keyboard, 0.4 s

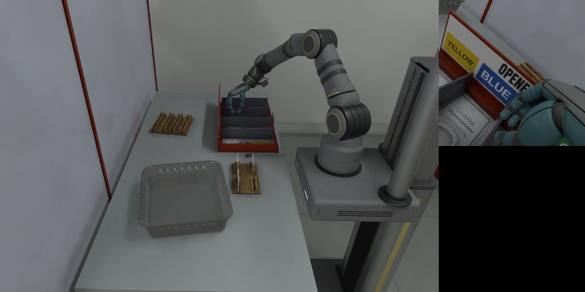R 70 650 1242, -3 98 -22, -99 -6 -10, 15, tips 13 26 105, 20 53 106, 6 53 106. Base. Camera 731, 0 55 83, 100 0 0

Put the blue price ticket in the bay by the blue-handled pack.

> d5 r2 s46 q25 x1
